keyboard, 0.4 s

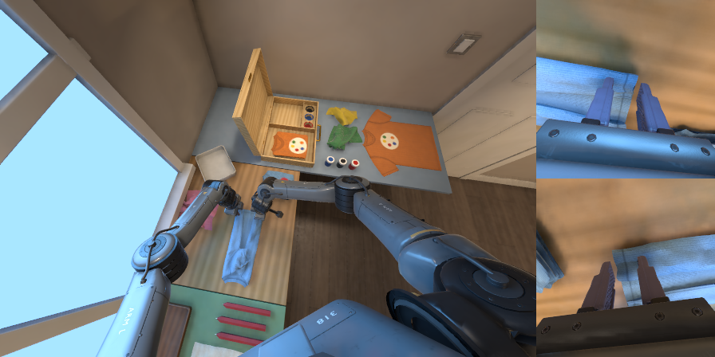R -40 907 198, -8 100 1, -17 0 -99, 33. L -155 906 217, 8 100 -1, 17 0 99, 33. Base. Head -25 67. Camera 951, 0 92 40, 100 0 0

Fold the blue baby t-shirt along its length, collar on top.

R> d3 f20 s3 l1 x5 L> a1 f20 s3 x5
